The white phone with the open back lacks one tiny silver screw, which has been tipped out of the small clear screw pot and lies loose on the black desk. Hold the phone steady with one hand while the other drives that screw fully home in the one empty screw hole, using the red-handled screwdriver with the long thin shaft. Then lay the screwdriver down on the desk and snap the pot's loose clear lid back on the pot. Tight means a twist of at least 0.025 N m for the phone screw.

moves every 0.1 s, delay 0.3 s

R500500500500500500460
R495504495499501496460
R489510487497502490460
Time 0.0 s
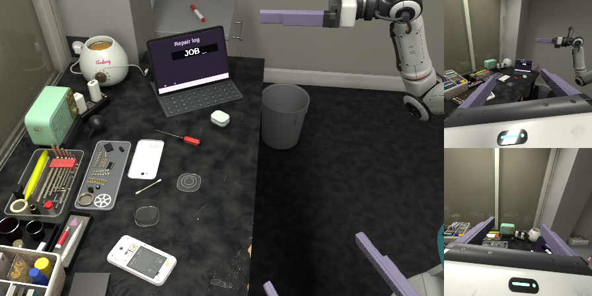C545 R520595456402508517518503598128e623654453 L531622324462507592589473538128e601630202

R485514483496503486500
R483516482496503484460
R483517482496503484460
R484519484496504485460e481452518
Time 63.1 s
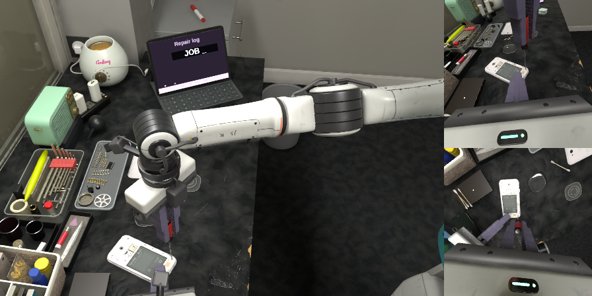C545 R473674368499600500563501578017e546609387 L468696360487558580599500516000e545644278

R500502500499550500500
R500502500500545500500
R499502501500528499500
hold
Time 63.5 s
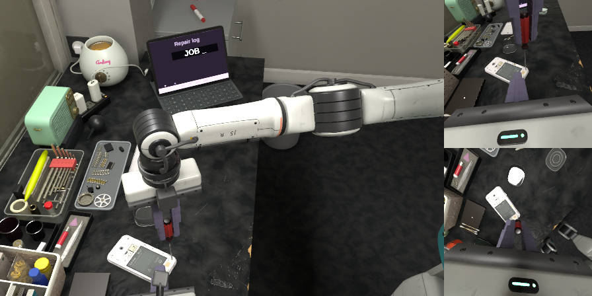C545 R473673368499600500597501524017e546610388 L468696360487558580599500516000e545644278

hold
hold
R500499501
R500496501
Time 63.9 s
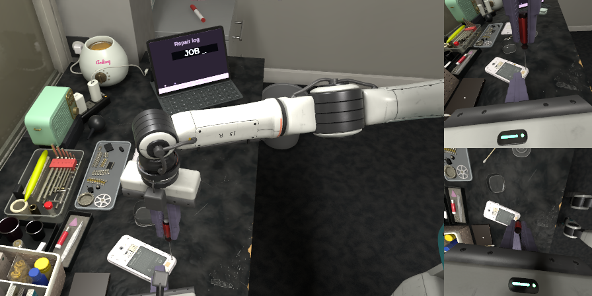C545 R473674368499600500598501481017e546608386 L468696360487558580599500516000e545644278

R500492500
R500490500
R500494500
hold
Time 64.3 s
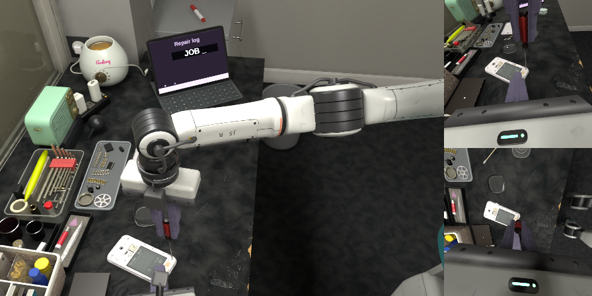C545 R473673368499600500598501481017e546608387 L468696360487558580599500516000e545644278

hold
R499494500498493503504e500515519 L501494497
R500488501496486505500 L501483495
R502490504495479507500 L501474492e501502484
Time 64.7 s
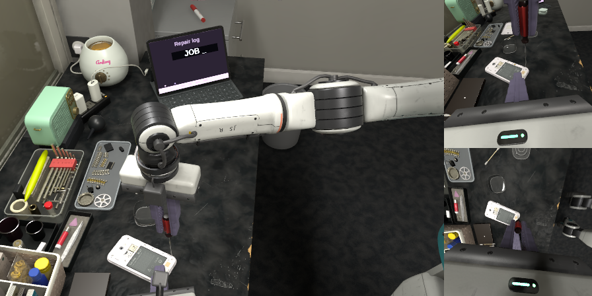C545 R473670368499600500598501481017e546607387 L468696360486558580599500516000e545644278

R504498502493471510500 L503470483
R505504502492465512500 L504469476
R505504502491460514500 L505465471
R506503502489455516500 L506461467
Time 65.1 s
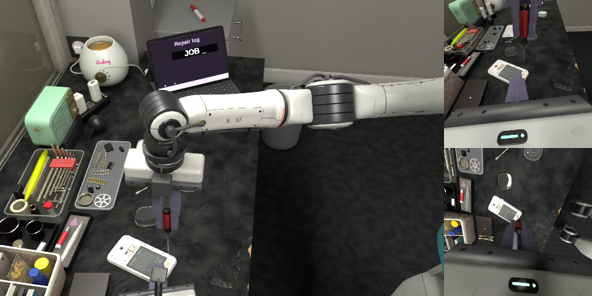C545 R473666369492600495600508501017e547615399 L468689358486559580599500516000e545644273

R508504502489453517500 L505461467
R509504502489452518500 L505465470
R509505501491453521500e516518517 L504473477
R508507502492456525500 L502481484
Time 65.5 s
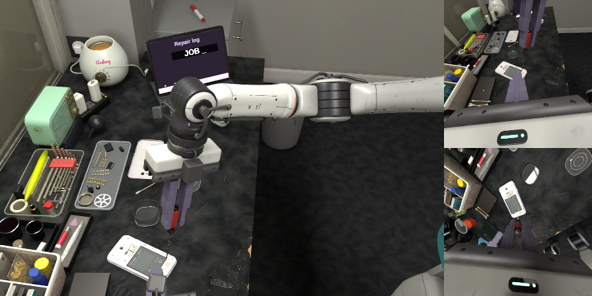C545 R476668370481594472578532554017e554628418 L470673345486559580599500517000e546643259

R506510501494461531500 L501490492
R504511499494465537500
R505512498494468540500 L500500500
R505511498495469539500
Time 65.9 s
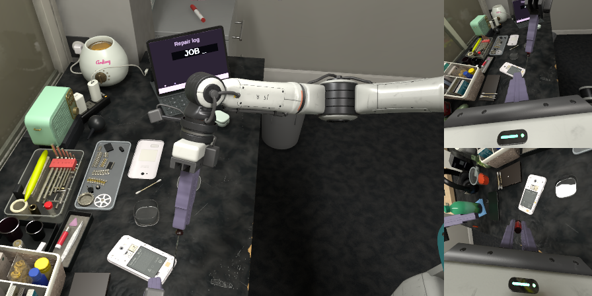C545 R480670371482582445512557581017e561636427 L472661335486559580599500517000e547639250

R506511498495471538500
R506511498495472537500
R507514499495473535500
R507520499496475532500
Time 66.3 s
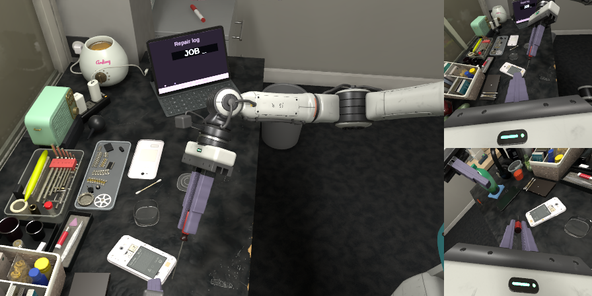C545 R482675370472562426440549564017e573648433 L472660334487559580599500516000e547639249

R506525499497482524500
R503528499499491512500
R501526499501497504500
R500521499
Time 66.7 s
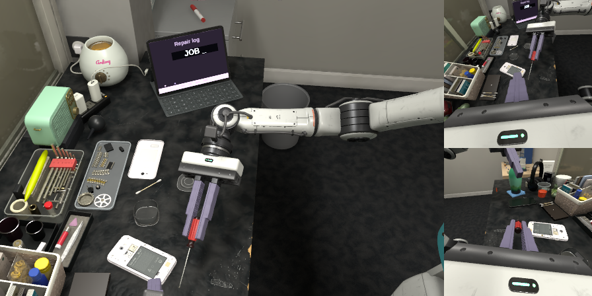C545 R485682370478540411405511528017e575653429 L472660334487559580599500516000e547639250

R500516501
R500517501
R499513500502500499504
R500507500
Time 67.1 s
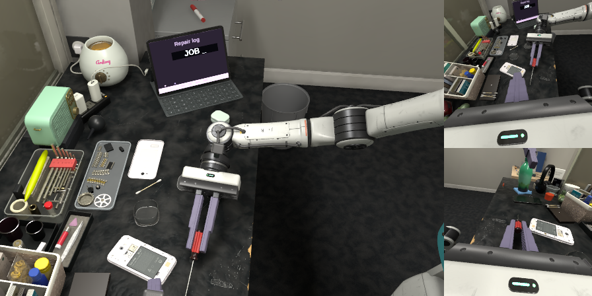C545 R486692369481536409402500520018e571653424 L472660334487559580599500516000e547639250

hold
hold
R500502500501500500500
hold
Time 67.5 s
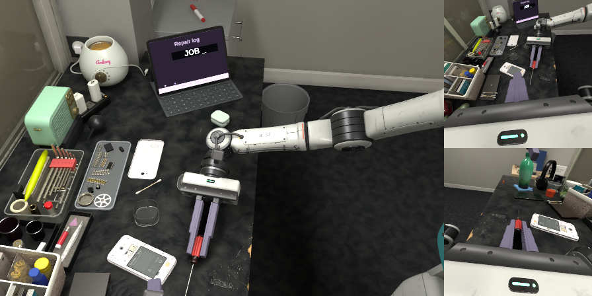C545 R486697369481536409402500520017e570652422 L472660334487559580599500516000e547639250

hold
hold
R499500500501500500513 L500500500500500500540
L500500500500500500540
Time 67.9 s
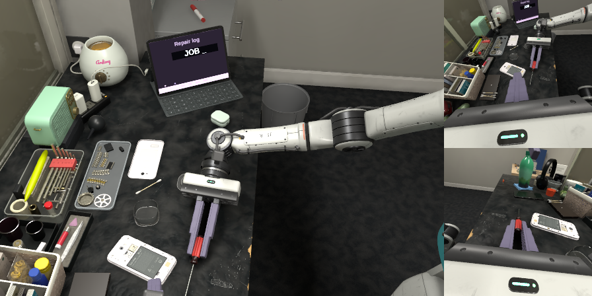C545 R486697370481537409402500520017e570653422 L472660334487559580599500516000e547639250

L500500500500500500540
R500500500 L500500500500500500540
L500500500500500500540
L500500500500500500523
hold
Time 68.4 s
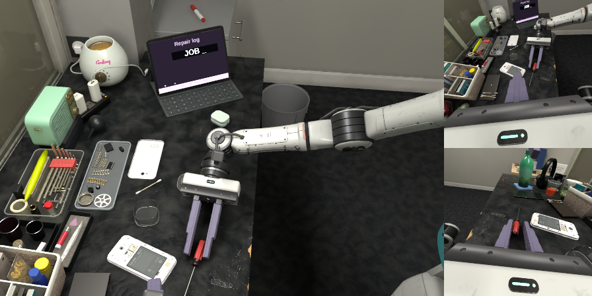C545 R486697370481538409402500520030e570653422 L472660334487559580599500516007e547639250

hold
R500493502
R501481505
R500473513501505499500e516506516
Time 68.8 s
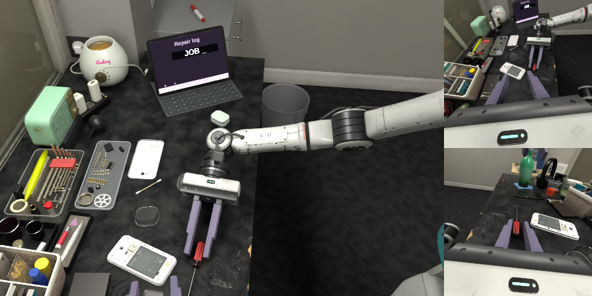C545 R486697369481538409402500520030e571653422 L472660334487559580599500516052e547639250

R498470521503512496500
R497477529505520493500
R495489534506526490500
R494498536507530489500
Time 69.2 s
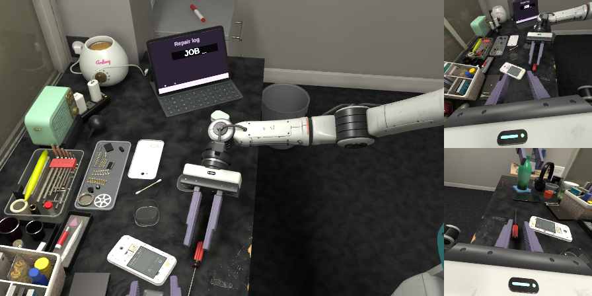C545 R486690372479539410403500523030e574654427 L472660334487559580599500516052e547639250

R494501537507531489500
R496502537507531489500e522496519
R496502538507531489500e513495513
R496502539507532489500e505495508
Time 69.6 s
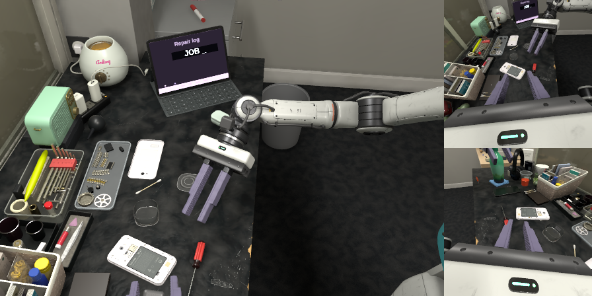C545 R483685387454552428419509558030e589655440 L472660334487559580599500516052e547639250

R498502540508532489500e497496502
R499501539508531489500
R499501538507530490500
R500501532506525491500
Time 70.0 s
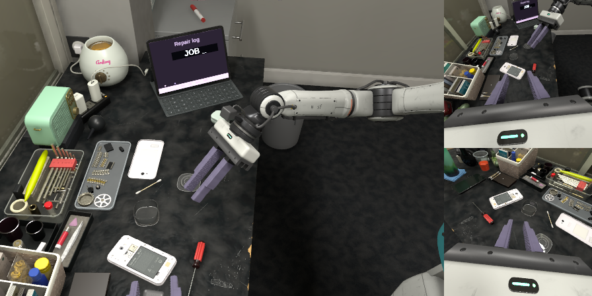C545 R482685404437568462457510590030e596653447 L472660334487559580599500516052e547639250

R500501523505518493500
R500500513503511496500
R501500505
hold
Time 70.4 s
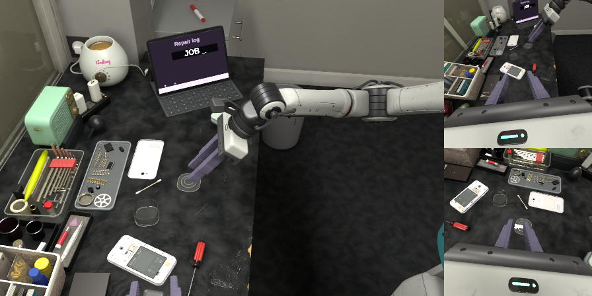C545 R481686420440580498500503600030e590652445 L472660334487559580599500516052e547639250

hold
hold
R500500500500500500522
hold
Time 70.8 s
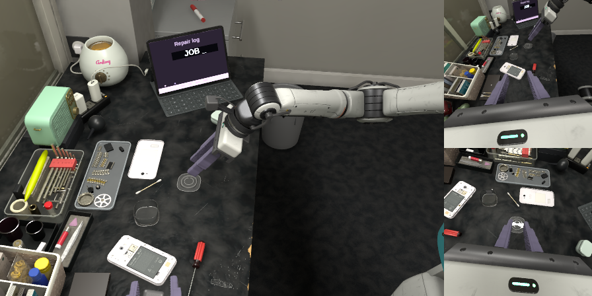C545 R481686424443582506510500599030e588652444 L472660334487559580599500516052e547639250

hold
hold
hold
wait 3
R498504500
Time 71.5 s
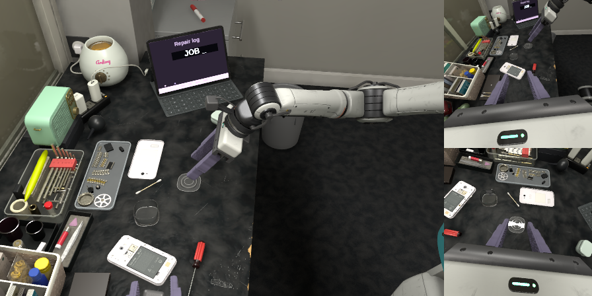C545 R481686424443582506510500599052e588652444 L472660334487559580599500516052e547639250

R495511500
R493515500
R492516501
R493515501
R493515501
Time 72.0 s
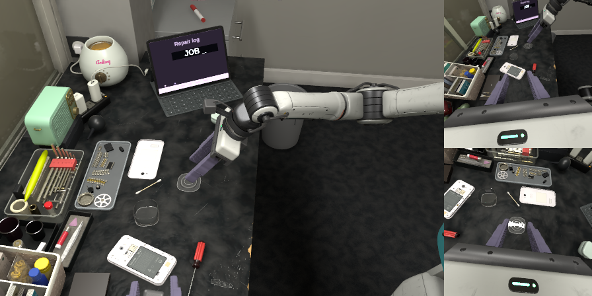C545 R480689424443582506510500599052e588652443 L472660334487559580599500516052e547639250

R495513501
R498510500
R499507500
R500503500
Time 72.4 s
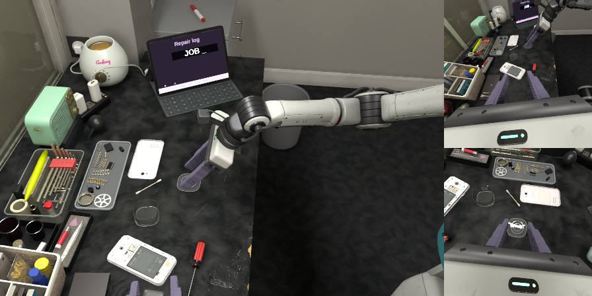C545 R477696424443582506510500599052e586653440 L472660334487559580599500516052e547639250

hold
hold
hold
R500500500500500500494
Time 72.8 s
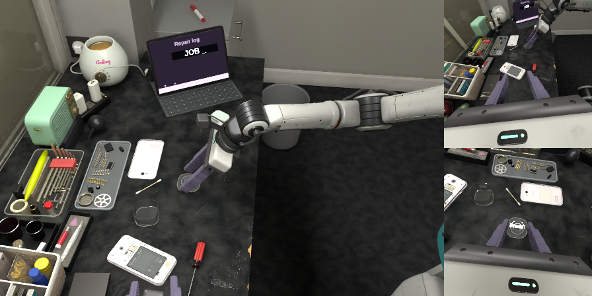C545 R476698424443582506510500599052e586654440 L472660334487559580599500516052e547639250

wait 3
R500500500500500500494
R500500500500500500494
R500500500500500500494
R500500500500500500494
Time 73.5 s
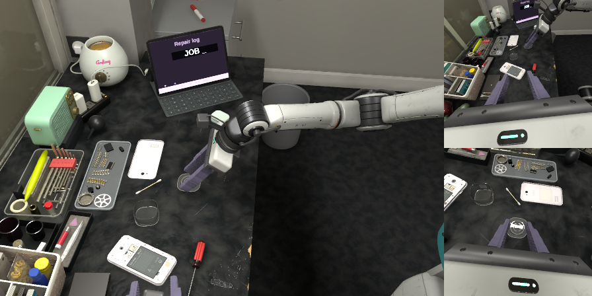C545 R476698424443582506510500599044e586654440 L472660334487559580599500516052e547639250

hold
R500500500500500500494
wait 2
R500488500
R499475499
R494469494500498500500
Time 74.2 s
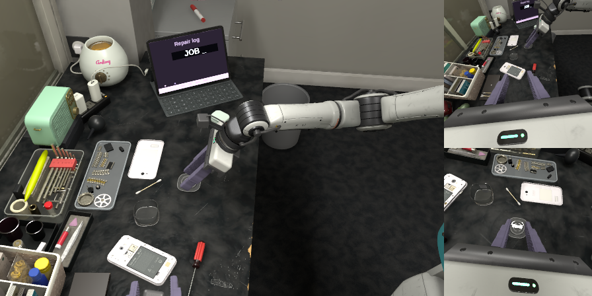C545 R476698424443582506510500599039e586654440 L472660334487559580599500516052e547639250

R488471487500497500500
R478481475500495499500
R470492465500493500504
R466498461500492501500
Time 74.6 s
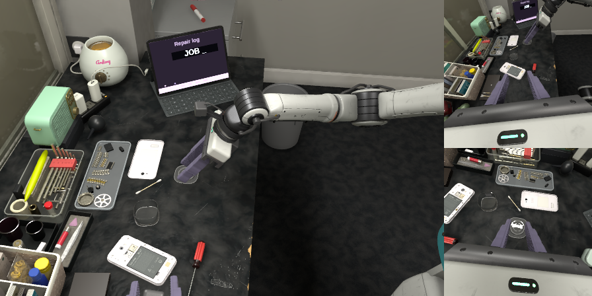C545 R474687422442582505508500600040e584652441 L472660334487559580599500516052e547639250

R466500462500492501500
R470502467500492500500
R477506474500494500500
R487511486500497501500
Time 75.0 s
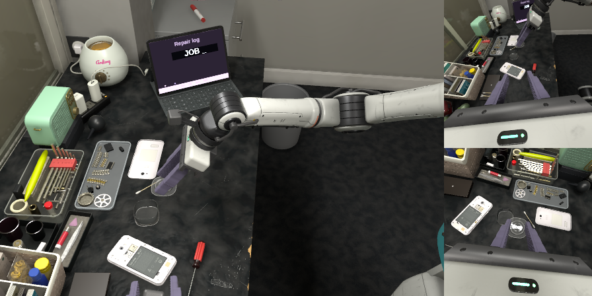C545 R461684407443582499498500600040e571647431 L472660334487559580599500516052e547639250

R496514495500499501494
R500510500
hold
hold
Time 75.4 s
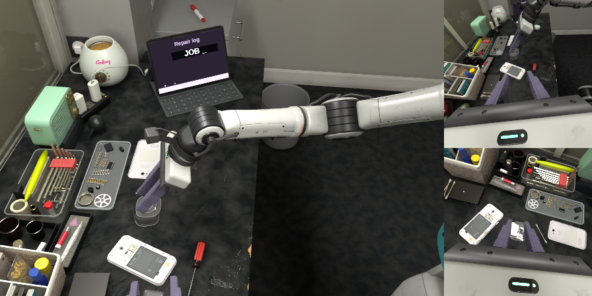C545 R453687397443582495490500600034e563643421 L472660334487559580599500516052e547639250

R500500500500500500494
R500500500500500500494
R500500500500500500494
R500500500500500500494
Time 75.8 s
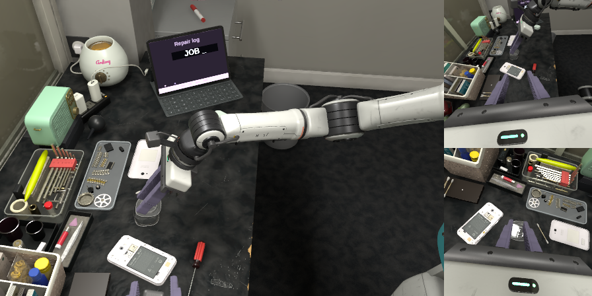C545 R453689397443582495490500600025e563644421 L472660334487559580599500516052e547639249

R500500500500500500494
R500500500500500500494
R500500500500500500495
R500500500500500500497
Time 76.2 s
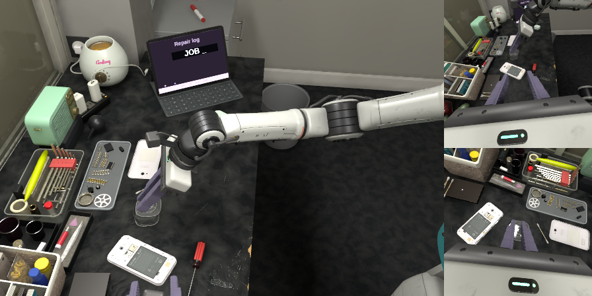C545 R453689397443582495490500600013e563644421 L472660334487559580599500516052e547639250

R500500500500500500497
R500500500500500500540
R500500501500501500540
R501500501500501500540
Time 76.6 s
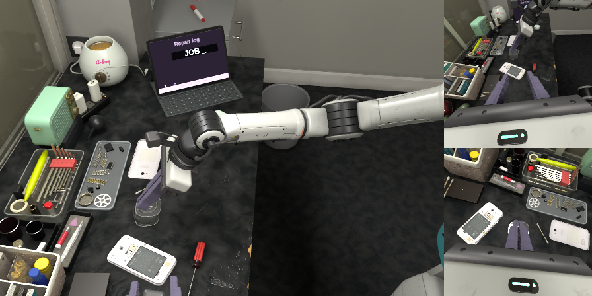C545 R453689397443582494490500600000e563644421 L472660334487559580599500516052e547639250

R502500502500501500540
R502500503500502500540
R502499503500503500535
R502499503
